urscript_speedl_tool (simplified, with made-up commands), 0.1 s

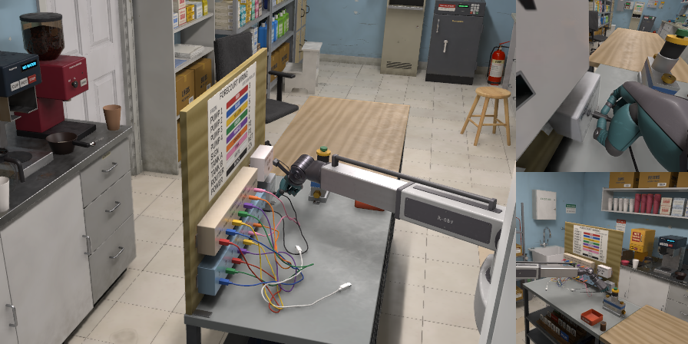R 90 970 2022, -50 86 11, 31 6 95, 0, tips 16 37 104, 20 57 103, 7 33 70, -8 29 64, -17 31 56. Base. Camera 1028, 1 40 92, 100 -2 0

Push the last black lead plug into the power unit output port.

speedl(in_tool([0.026, -0.001, 0.011, -0.07, 0.29, 0.07]), a=5)
rq_move(255)
set_thumb([0.000, 0.000, 0.000])
set_index([0.000, 0.000, 0.000])
set_middle([0.000, 0.000, 0.000])
set_ring([0.000, 0.000, 0.000])
set_little([0.000, 0.000, 0.000])
set_base([0.000, 0.000, 0.00])
